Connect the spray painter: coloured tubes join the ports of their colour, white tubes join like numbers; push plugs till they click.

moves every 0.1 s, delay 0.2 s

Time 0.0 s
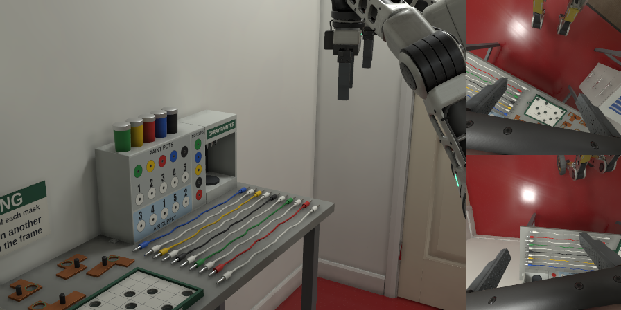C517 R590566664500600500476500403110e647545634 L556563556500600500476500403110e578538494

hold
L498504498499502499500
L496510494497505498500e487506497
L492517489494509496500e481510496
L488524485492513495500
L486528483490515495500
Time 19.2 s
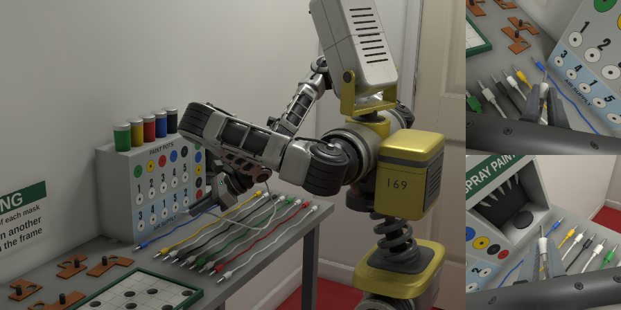C517 R511647697460557572591512540013e569577707 L472661636418557508498482598013e481587587

R476490464498481502500e494494493 L517506526504519499500
R475493465498481502500 L515506528504519499500
R472496468498481502500 L512507529503519499500
R467502475499481501500 L504508532502519499500
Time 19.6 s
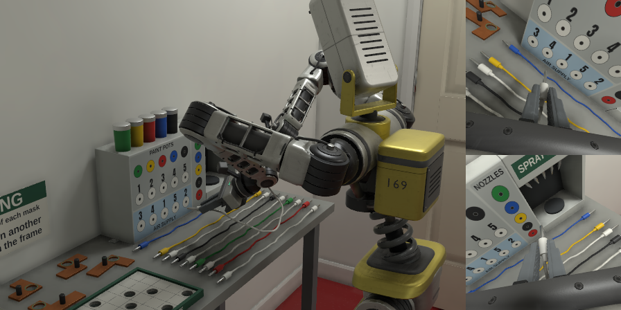C517 R502642682441557557576515563013e566575703 L479664647424556534525477594013e482587588

R463508485499482501500 L494510533501518499500e491516489
R462518502499487501500 L480514530501513500500e487528484
R464525514500492500500 L471517525500507500500e491526489
R472527517 L473517519500503500500e495524494
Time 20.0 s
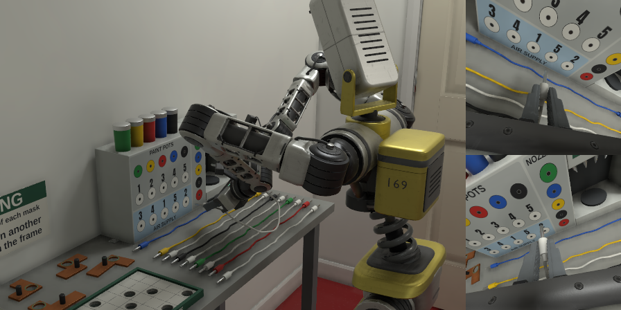C517 R487644673427556539557518580013e563578703 L479667661437556554548474584013e479593585

R480523514 L480515513500501500500e496524495
R487514510 L485510508
R491507507 L489504505
R496502504 L495500503
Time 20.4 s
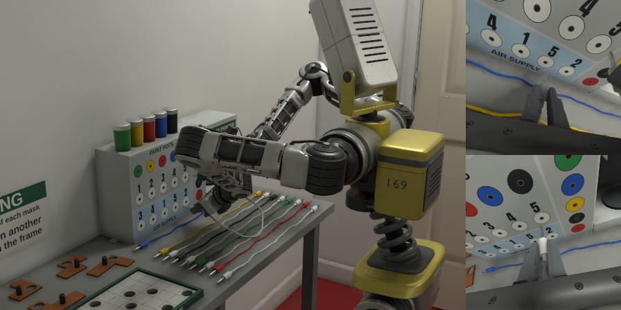C517 R476654679426557536553517583013e559585703 L469674668439556557552474581013e478602583

hold
hold
hold
R497500502 L498501502
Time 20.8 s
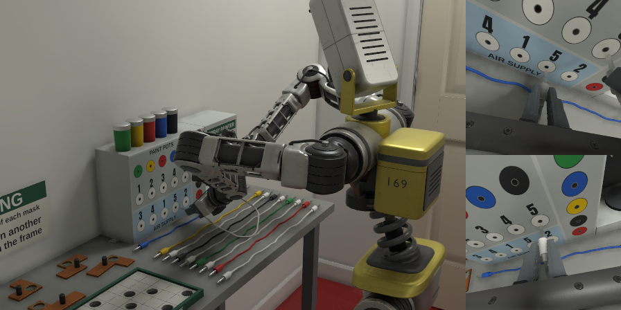C517 R474655680426556536553517583013e559585703 L467675669439556557552474581012e478602584

R495500503 L496501503
R494501504 L494501504
R492500505 L492500505
R490500506 L490500507
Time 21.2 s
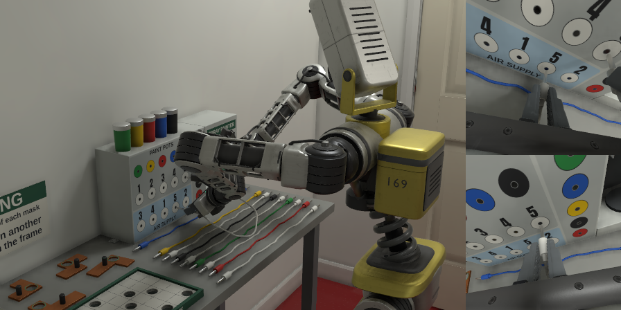C517 R473655681426556536554517583013e559586703 L466675670439556557552474581012e478603584

R488499508 L488500508
R488499510501501500500 L487500507501499502500
R488498512502501501500 L483498507501498503500
R485498515502502502500 L479497508501498504500
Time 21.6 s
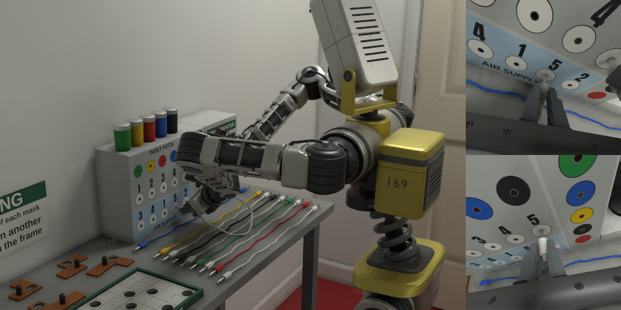C517 R469655684426557536554517583013e558586702 L462675673439555556552474581013e479604585

R486497516502502503500 L479497508
R484497517503503503500 L477497509502498504500
R482498518 L475497510
R481498519 L473497511502497504500
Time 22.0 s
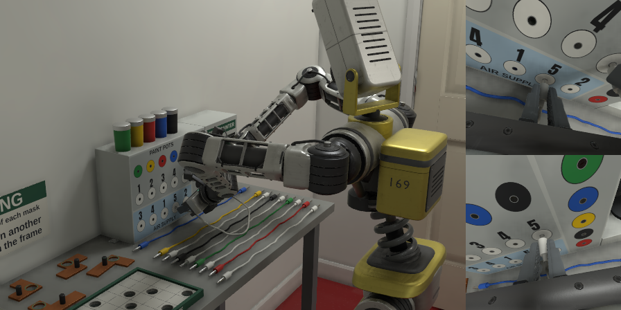C517 R467655685426557537554516583013e557587701 L461675673439556556552475582013e479604586

R483497518 L477497508
R485497517 L478497507
hold
hold
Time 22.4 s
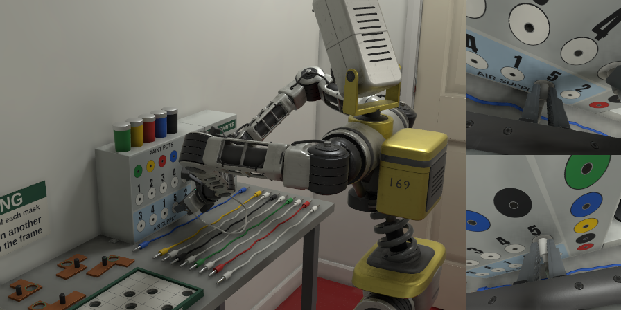C517 R466655686427557537554516583013e556587701 L458675675438555556552475582013e479604586

R493499508502501502500 L489498503501499502500
R500500501500500501500e501495499 L499500500500500500500
R501500499500500500500e501496499 L501500499e500497501
R501500499500500500511e500499499 L501500500500499500511
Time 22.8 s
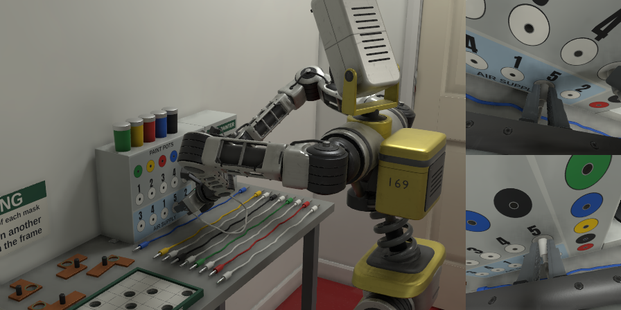C517 R466655686427557536554516583013e557586701 L458675675439556556552475582013e479604586

L500500500
hold
hold
R501499500 L501500499
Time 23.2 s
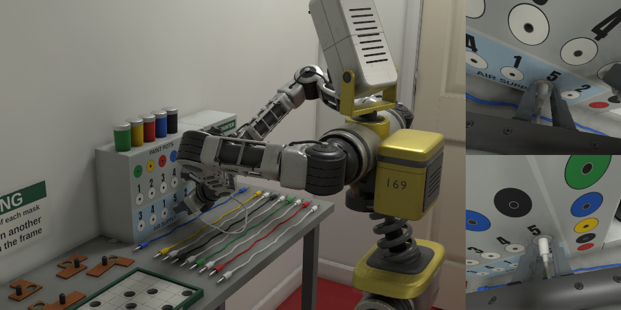C517 R466655686427557536554516583024e557586701 L458675675438556555552475582024e479603586

R507496497 L506496494
R514491494500501500500 L511491489
R523486491500502500500 L517485482501499500500
R529483491500503501500 L520481477501497500500
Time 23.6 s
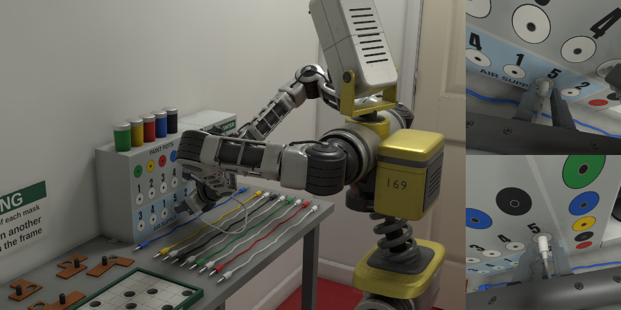C517 R469653684427557537554516583024e558584702 L461673672438556555551475582024e478601585

R533484492500505501500 L521480473500495500500
R536488495500507500500 L520479471500494500500
R543494500500510500500 L520477465499491500500e500481493
R549499505501514499500 L520474460498487501500e501480495
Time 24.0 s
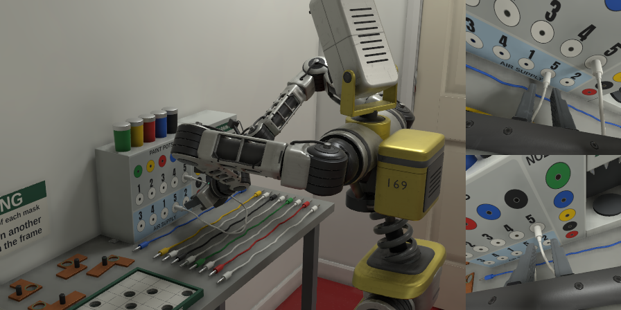C517 R485646681430557543561517578024e564579704 L471664659434555551545475586024e477596579

R551505511502517499500 L518476458497484501500
R550509515502519498500 L513481458496482501500
R545511519502520497500e501502502 L508487461495481502500
R540510522502520497508 L504493465495481501522
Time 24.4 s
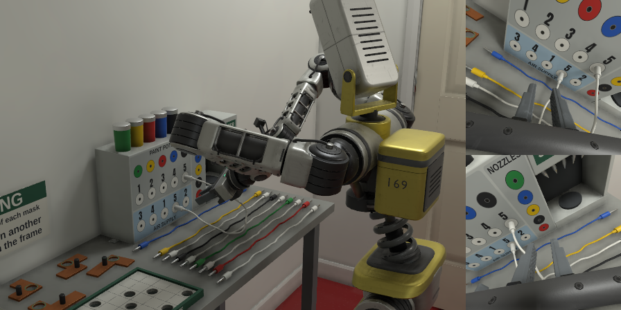C517 R503648685441556557576515564024e567579706 L477655644425556535528478594024e477589577

R534510524502520497500 L499498470495481501500
R529510527501520497500 L493502474495481500500
R521511532501519497500 L486505479495482500500e503499506
R514512535501519496500 L480508482495481500500e503495506
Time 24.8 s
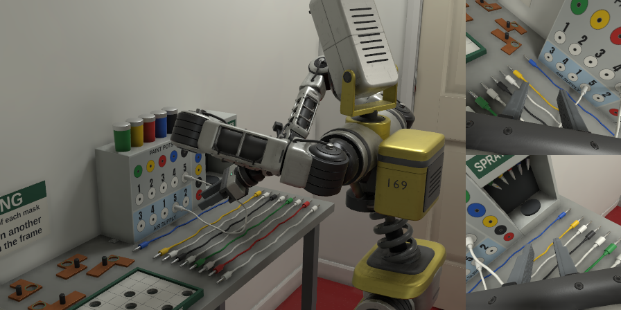C517 R518652695462557573591510540032e568581708 L477653631418557510502485599046e477590579

R507514538501519496500 L474510488495481500500e503499507
R501515541501519497500 L468513492495482499500
R495517543500519497500 L463516497495482498500
R490518544500519497500 L460518501496482498500
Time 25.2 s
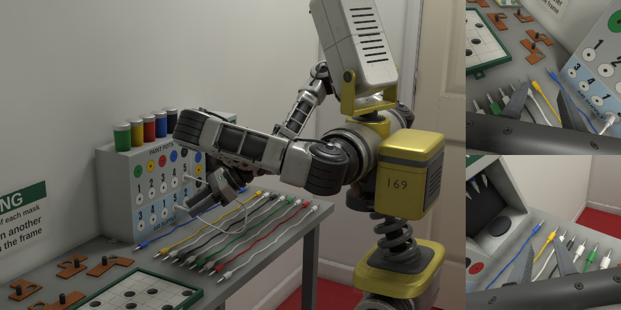C517 R522657711486557581599505513032e570586710 L466658625420557483475493596046e478590581

R483521542500518497500 L459521507497483498500
R477524538500517498500 L459524511497484499500
R474525530500514499500 L463525514498487499500
R475524522500510499500e478532486 L470524515499491500500
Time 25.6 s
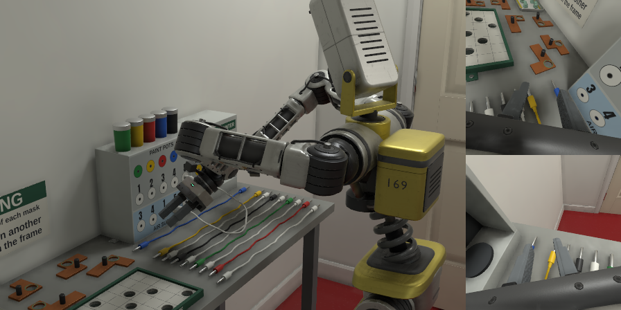C517 R514668731514557581598501482032e564594708 L447668628430557457448499585046e480600587

R481519514500505500500 L480519512500495500500
R488514508500502500500 L489514509500498500500
R493507503 L495507505
hold
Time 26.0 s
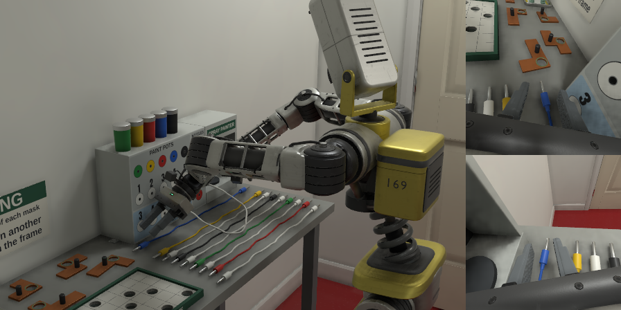C517 R507675736521557579597500475032e557605703 L439675632434557452441500581046e484610595

hold
hold
R500508499 L499508501500502500494
R500516498 L498516502500504500500
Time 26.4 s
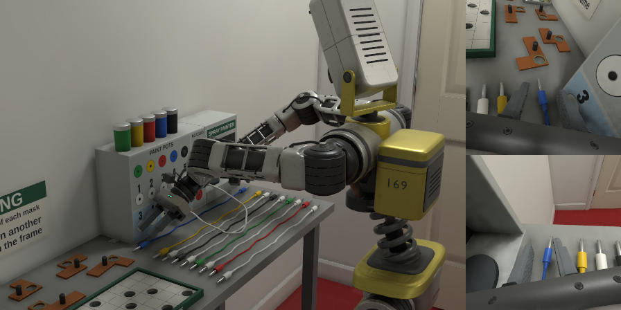C517 R507675736520557579597500475032e556606703 L439675632433557452442500581046e485610595

R499520498 L499520502
R499517499 L499518501
R500512500 L500513500
R501507500 L500507500
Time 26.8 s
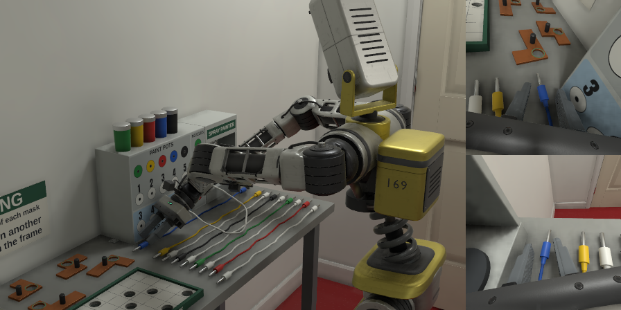C517 R507682736520557579597500475032e555611701 L439683633432557455445500583040e486615596

R500503500
hold
L500500500
R500500500500500500468 L500500500500501500460
